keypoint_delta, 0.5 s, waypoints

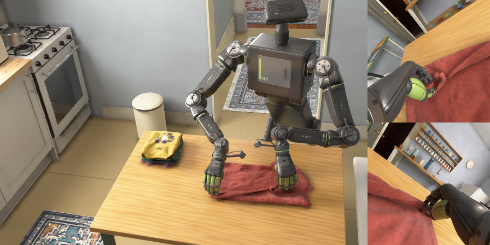R 21 1325 1379, -17 81 -56, -22 -59 -78, 0, tips 18 48 121, 22 59 126, 4 54 124, -12 51 122, -27 54 109. L 304 1316 1390, 0 100 1, -9 -1 100, 18, tips 15 -30 124, 21 -63 125, 4 -64 125, -13 -64 122, -28 -66 109. Base. Camera 1352, -5 56 82, 100 9 0

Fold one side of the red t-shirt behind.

Rt501516492i497484494m501495498r500500500 L500505500501500491500500508t500495500i500504500m500505500r500506500l500504500 B500500500
